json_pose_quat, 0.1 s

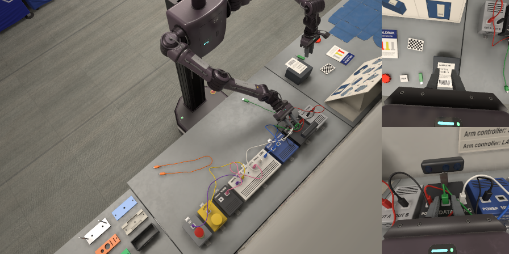R 727 70 63, 91 -1 -41, -1 -100 0, 29. L 516 411 212, 25 0 -97, 0 -100 0, 29. Base. Camera 943 -727 1438, -40 24 -88, 67 74 -10
{"right": {"position": [0.727, 0.070, 0.063], "rotation": [0.002, 0.839, -0.003, 0.545], "gripper": 0.029}, "left": {"position": [0.516, 0.411, 0.212], "rotation": [0.001, -0.992, 0.002, -0.124], "gripper": 0.029}, "base": [0.000, 0.000, 0.000]}

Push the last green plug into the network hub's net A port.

{"right": {"position": [0.723, 0.070, 0.066]}, "left": {"position": [0.515, 0.411, 0.213]}}
